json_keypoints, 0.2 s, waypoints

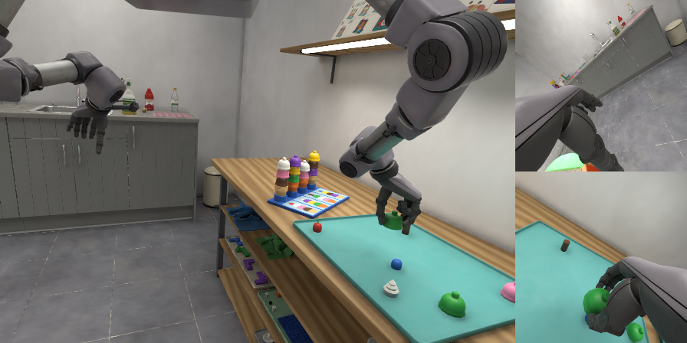R 110 -515 902, 0 0 -100, 9 -100 0, 42, tips 15 17 124, 23 74 125, 5 74 126, -12 41 60, -27 38 55. L 312 333 1008, 9 22 -97, -76 -61 -21, 96, tips 15 12 123, 26 -105 124, 5 -106 125, -16 -106 122, -40 -102 103. Base. Camera -623 -117 1211, 96 -5 -27, -3 -100 8
{"right": {"points": [109.7, -514.6, 1021.9, 106.7, -483.9, 901.9, 112.3, -545.4, 901.9], "thumb": [15.2, 17.2, 124.0], "index": [22.9, 74.2, 125.3], "middle": [5.0, 73.7, 125.5], "ring": [-11.5, 41.2, 60.5], "little": [-27.3, 38.4, 55.1]}, "left": {"points": [301.4, 307.4, 1124.5, 268.0, 297.6, 995.8, 356.4, 368.9, 1019.8], "thumb": [15.0, 12.0, 123.1], "index": [25.9, -105.4, 124.4], "middle": [5.0, -106.2, 125.3], "ring": [-16.1, -106.3, 121.7], "little": [-39.7, -102.0, 103.2]}, "base": [0.0, 0.0, 0.000]}

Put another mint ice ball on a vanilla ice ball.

{"right": {"points": [171.6, -497.7, 1039.0, 164.2, -474.5, 919.2, 178.9, -519.1, 918.8], "thumb": [15.7, 22.8, 123.8], "index": [22.7, 73.0, 125.1], "middle": [5.0, 71.2, 125.0], "ring": [-11.4, 40.8, 60.7], "little": [-27.0, 38.0, 55.4]}, "left": {"points": [301.1, 307.5, 1124.7, 267.8, 297.7, 996.1, 356.1, 369.0, 1020.0]}, "base": [-0.1, 0.1, 0.000]}
